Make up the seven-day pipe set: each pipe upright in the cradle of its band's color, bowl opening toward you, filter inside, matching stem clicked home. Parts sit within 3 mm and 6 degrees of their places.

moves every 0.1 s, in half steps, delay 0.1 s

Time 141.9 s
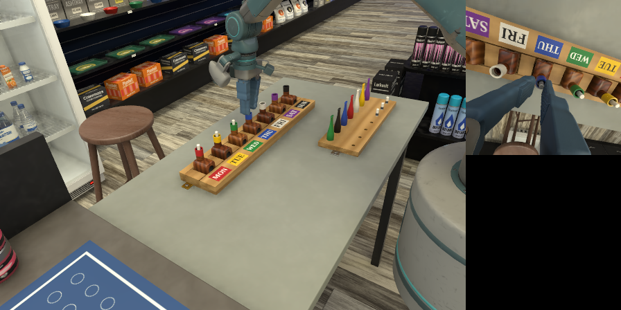C533 R494614486497600498441496420016e550497429

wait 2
R501482499
R507466498500500500505
R535460500
R571466503501500499500
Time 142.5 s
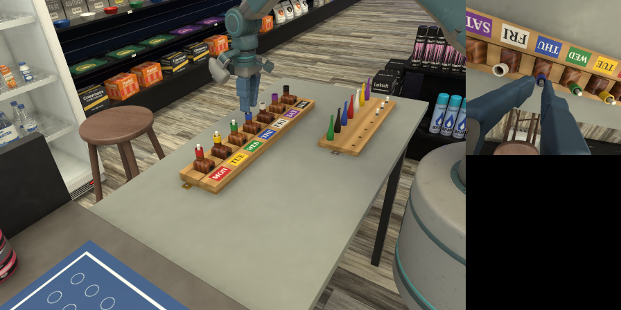C533 R494610486497600498441496420016e551495428

R598476512
R611488513
R615496515
R614498513
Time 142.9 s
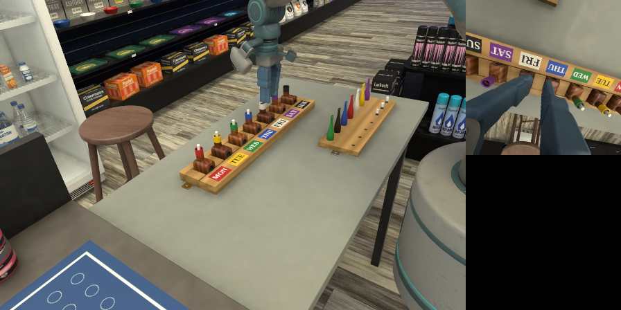C533 R513606488497600498441497420021e561486427

R614498513500500497500
R615496512
R614496513503500497500
R614496513
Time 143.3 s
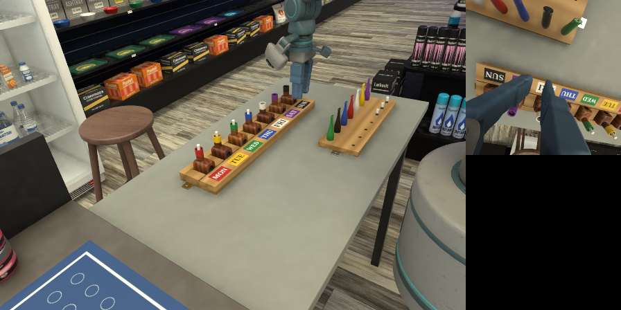C533 R537606491497600498441497420021e574480428

R612496512
R612498512500500497500
R614498513
R614498513
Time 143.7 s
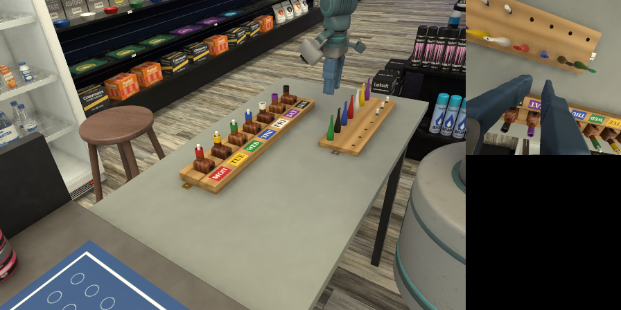C533 R561605494498600499441498420021e585476429

R614500510
R611506511501500496500
R597528511
R580552509
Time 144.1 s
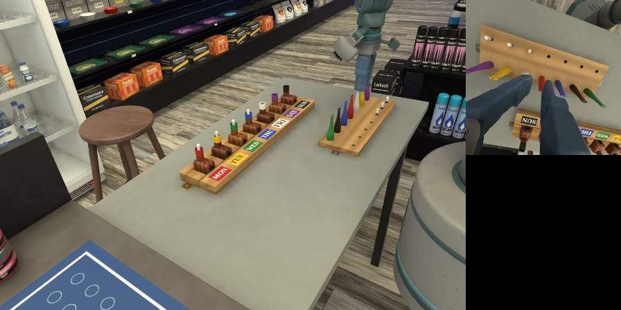C533 R585606497499600499441498420021e597476430

R554564504
R528560502
R510544498
R503528497
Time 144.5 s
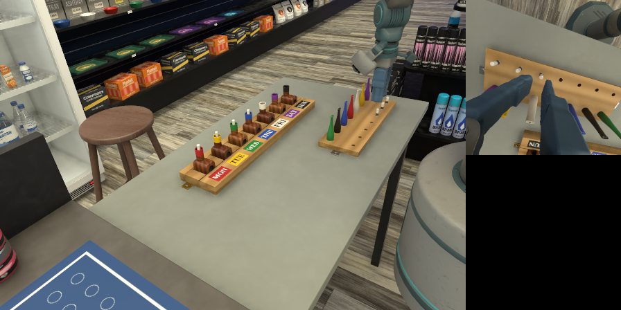C533 R598619499499600499441499420021e602482438

hold
R500502497
hold
hold
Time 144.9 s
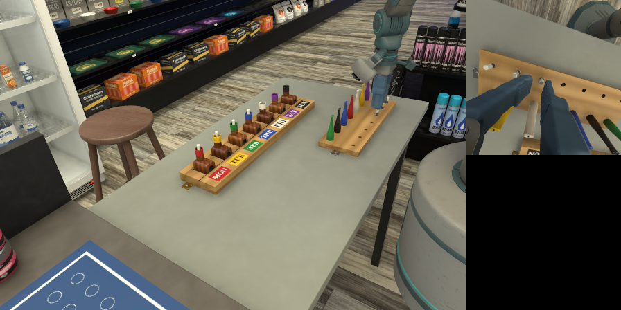C533 R598623499500600499441499420021e603484440

hold
hold
R496496496
hold
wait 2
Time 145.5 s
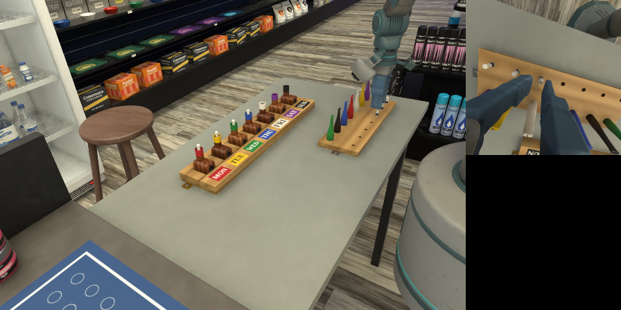C533 R598623499500600499441499420021e602484440

R501508496
R501520496
R500528497
R500526497
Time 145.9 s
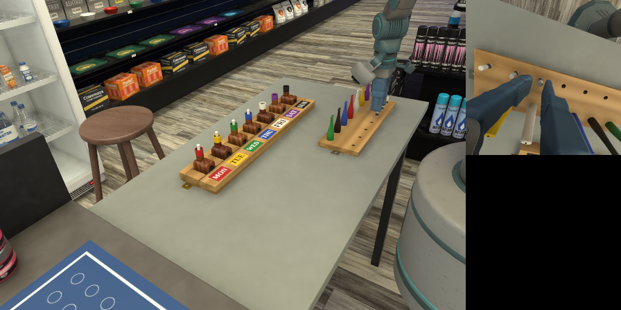C533 R598626499500600499441499420021e602485441

R500518497
R501508499
hold
hold
